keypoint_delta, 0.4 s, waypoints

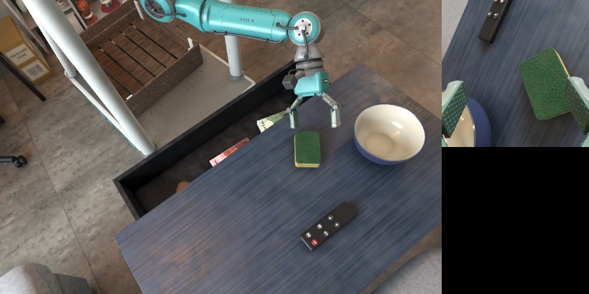R 143 696 407, 5 62 -78, -80 49 34, 96. Camera 1357, -12 88 46, 99 13 0

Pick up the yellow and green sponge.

R510526526494542519449437466
